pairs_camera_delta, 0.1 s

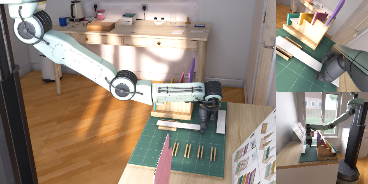R 291 152 1486, -3 90 43, 25 -41 88, 22, tips 20 27 149, 20 84 150, 8 52 90, -13 49 80. Base. Camera 793, -2 -91 -42

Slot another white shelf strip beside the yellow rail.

position x=+0 y=+0 z=+0 grip=-7 thumb thumb_x=+0 thumb_y=+5 thumb_z=+0 index index_x=+1 index_y=-6 index_z=+0 middle middle_x=+0 middle_y=-1 middle_z=+0 ring ring_x=+0 ring_y=+0 ring_z=+0 | base forward=+0 left=+0 turn_left=+0.0
